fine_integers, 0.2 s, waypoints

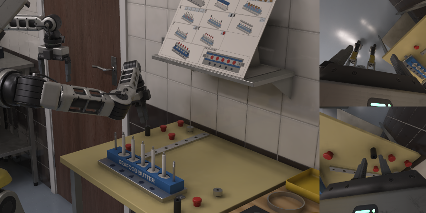R 555 -358 73, 4 -24 -97, 98 17 -1, 34. L 401 -48 248, 0 0 -100, 0 -100 0, 110. Base. Camera -1106 -1205 757, 86 40 -32, 43 -90 0
55513,-35844,7276,18936,22567,-2431,3385,40096,-4819,24815,31414,32,18,11000,0,0,0

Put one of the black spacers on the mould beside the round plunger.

55698,-35877,7124,18893,22552,-2353,3386,40090,-4819,24812,31409,32,9,11000,2,-3,0
